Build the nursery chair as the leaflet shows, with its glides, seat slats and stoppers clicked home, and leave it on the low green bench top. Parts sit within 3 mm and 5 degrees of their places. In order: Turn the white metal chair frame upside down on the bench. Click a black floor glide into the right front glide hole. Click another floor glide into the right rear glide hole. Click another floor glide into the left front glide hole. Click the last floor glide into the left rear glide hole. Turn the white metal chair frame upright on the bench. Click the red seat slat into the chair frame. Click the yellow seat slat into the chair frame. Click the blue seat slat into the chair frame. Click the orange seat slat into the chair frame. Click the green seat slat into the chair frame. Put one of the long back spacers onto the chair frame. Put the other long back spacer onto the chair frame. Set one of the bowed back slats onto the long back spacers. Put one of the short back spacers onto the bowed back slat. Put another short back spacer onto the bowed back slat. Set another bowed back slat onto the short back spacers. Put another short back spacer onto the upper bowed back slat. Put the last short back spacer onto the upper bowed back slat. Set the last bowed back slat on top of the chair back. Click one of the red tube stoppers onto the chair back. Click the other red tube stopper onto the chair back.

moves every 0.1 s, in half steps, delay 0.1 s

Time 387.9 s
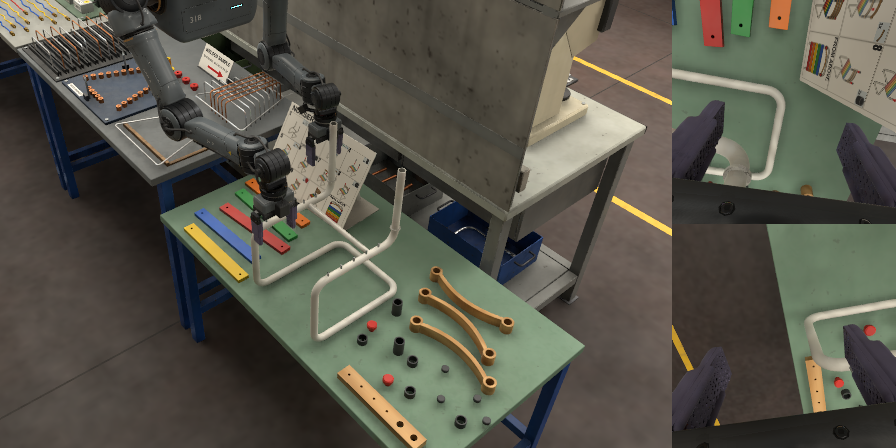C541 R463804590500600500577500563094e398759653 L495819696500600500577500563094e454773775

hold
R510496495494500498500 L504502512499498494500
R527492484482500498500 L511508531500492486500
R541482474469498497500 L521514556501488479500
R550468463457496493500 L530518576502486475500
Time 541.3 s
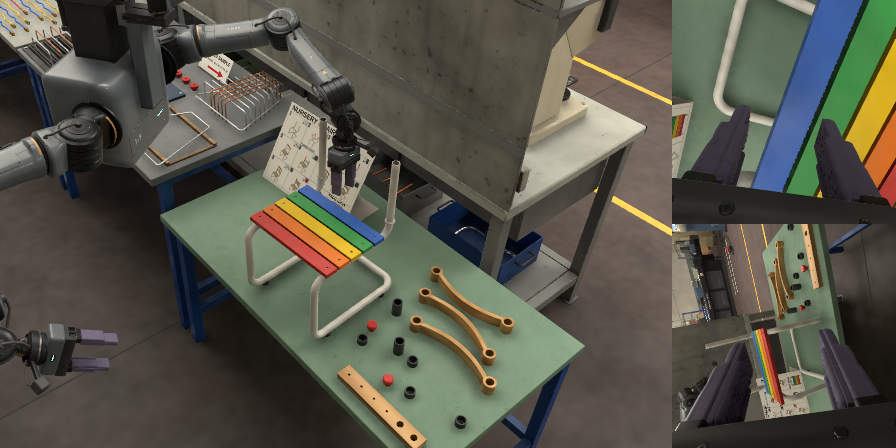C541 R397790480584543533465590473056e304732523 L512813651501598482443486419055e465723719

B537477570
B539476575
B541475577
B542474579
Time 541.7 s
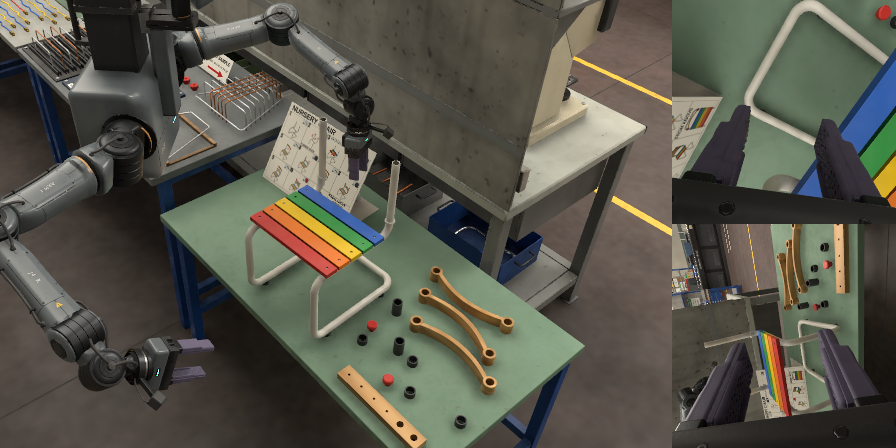C541 R449790479575543551472590466056e350732501 L523813672505598483463486408055e462723728

B542474578
B541475576
B540476574
B537477570
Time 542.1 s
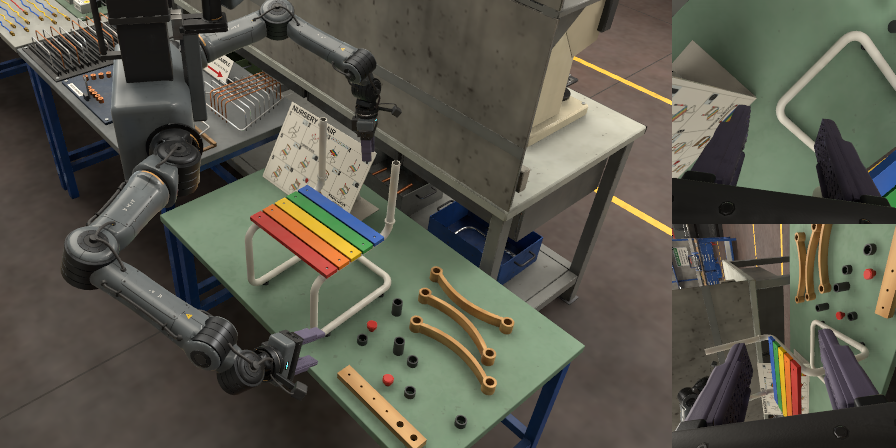C541 R504789491561543567481590460056e402732489 L530813696509598485485486402055e458723736

B534479564
B530481557
B526483550
B522485542
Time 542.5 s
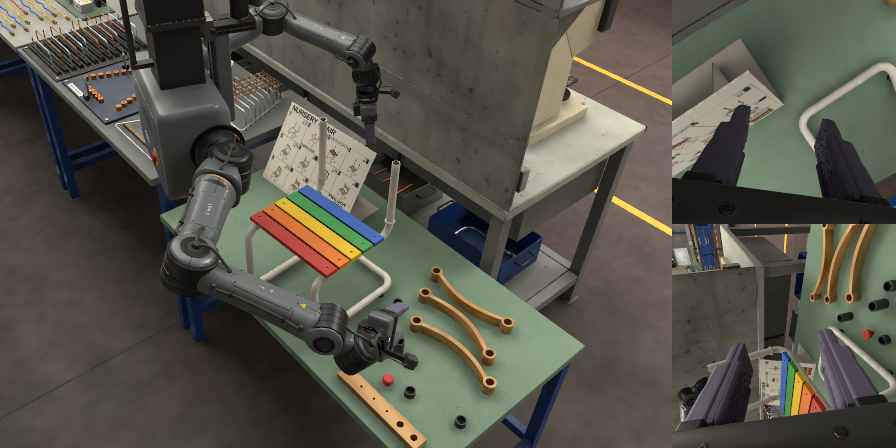C541 R545789510547543577489590457056e443732488 L532812716512598487504486401055e453723742

B517489532
L498500499 B511492522
B506496512
hold
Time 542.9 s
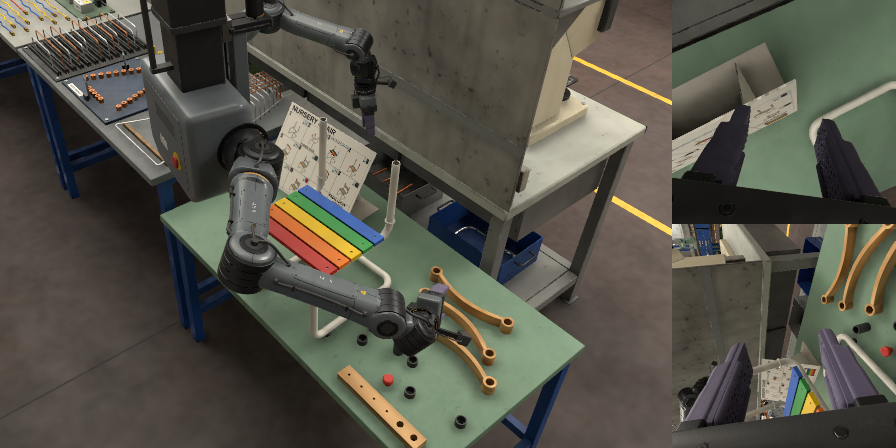C541 R562789522539543581493590456056e460732490 L531812726513598488513486402055e451723744

hold
hold
hold
hold
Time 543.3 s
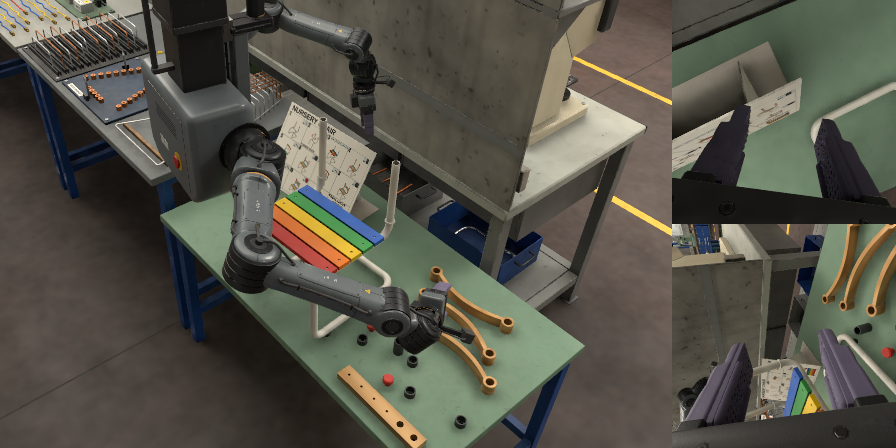C541 R562790522540543581493590456056e459732490 L531812726513598488513486402055e451723744

R502518516495492497491
R503540533491484492500
R504560553489476488500
R503576566484468485500
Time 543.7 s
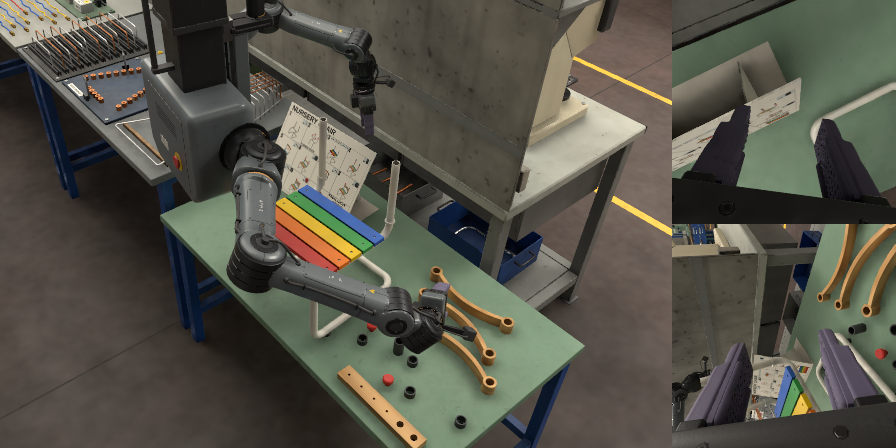C541 R563795526535545582500588452056e465732490 L531812726513598488513486402055e451723743

R502584575484462480500
R500586578485460479500
R496586581486458474500
R493584581488458471500
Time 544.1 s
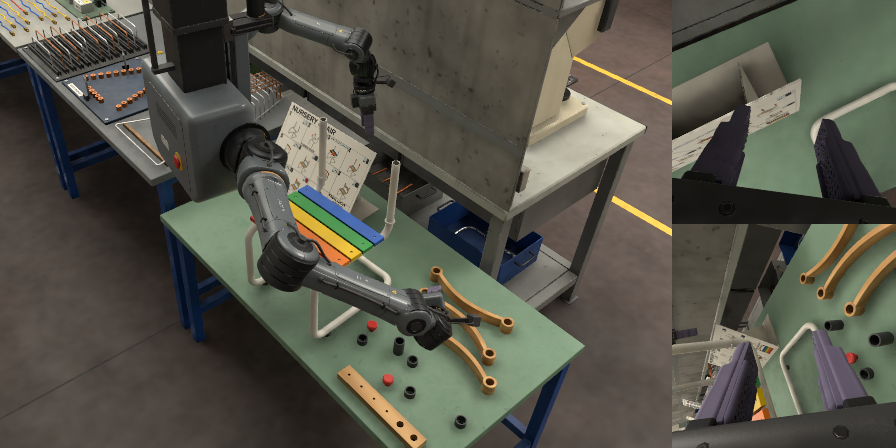C541 R563814543517551584529579447047e483734494 L531812726513598488513486402055e451723743

R489584581492456469500
R486584581494456468500
R486582581497456467500
R486580581498456466500
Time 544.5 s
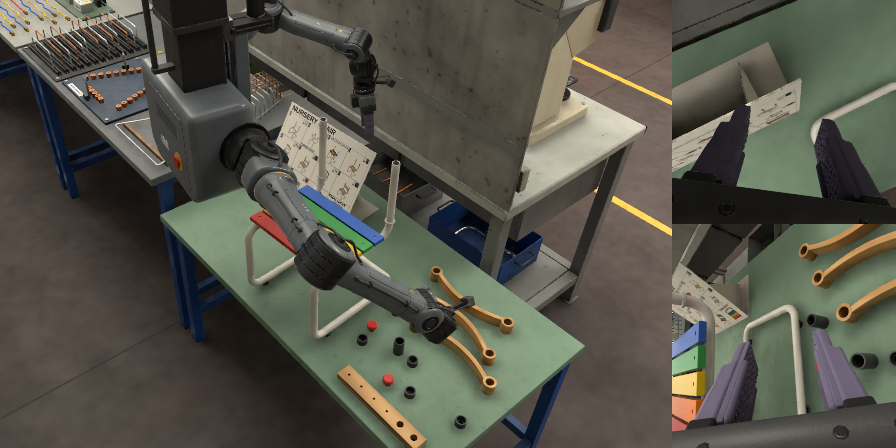C541 R561830559503553585559567456047e496738499 L531812726513598488513486402055e451723743

R485582578499456464500
R482582579500456462500
R481582581502458463500
R484582580505458463500e558548566
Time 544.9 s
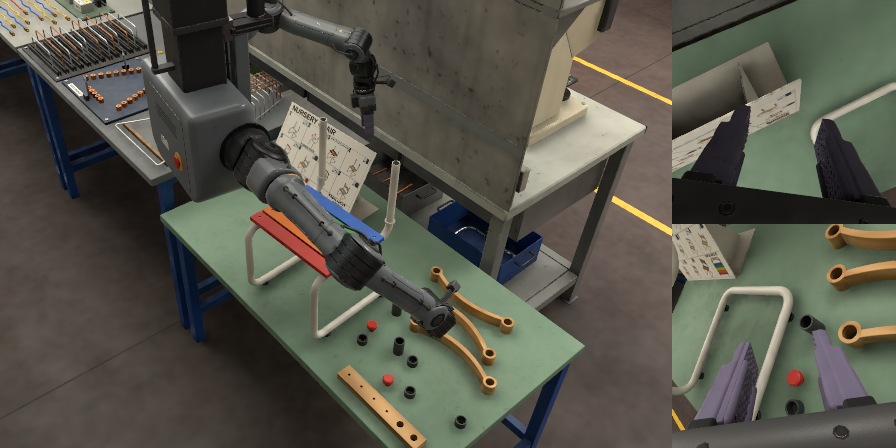C541 R557851579487554583589544485047e514752512 L531812726513598488513486402055e451723743

R485582578506458461500
R488580578506460461500
R484582573506464466500
R487574565506468468500
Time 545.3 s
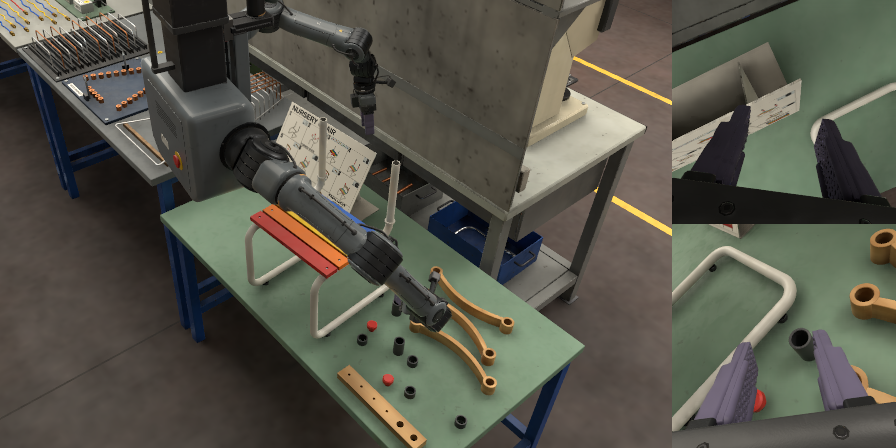C541 R554869597477556580597516517047e524765529 L531812726513598488513486402055e451723743

R490558548503476476500
R495540530503486485500
R500522512501494491500
R499506502499498497500
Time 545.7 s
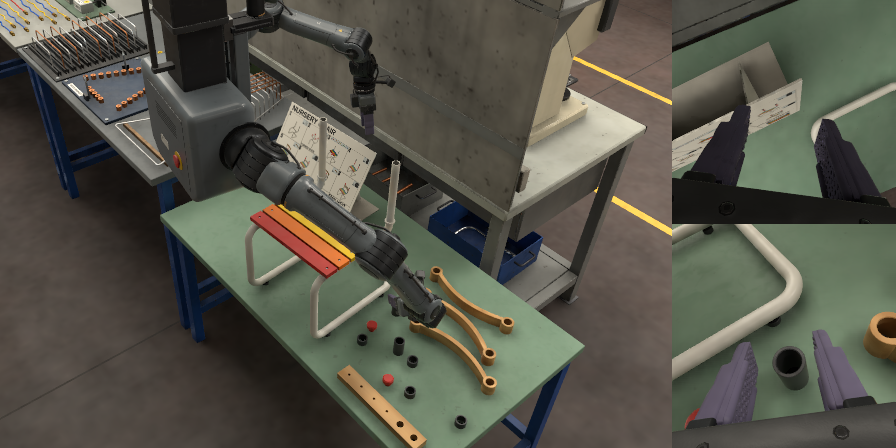C541 R552881607473557578594500533047e527772538 L531812726513598488513486402055e451723743

hold
hold
R498520503
R496540509
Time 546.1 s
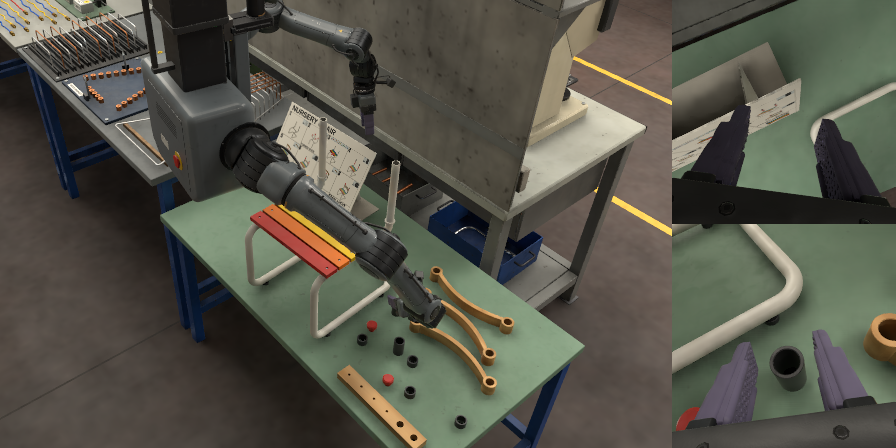C541 R552881606473557577594500533047e526774539 L531812726513598488513486402055e451723744

R494546513
R496538509
R498524503499502502500
hold
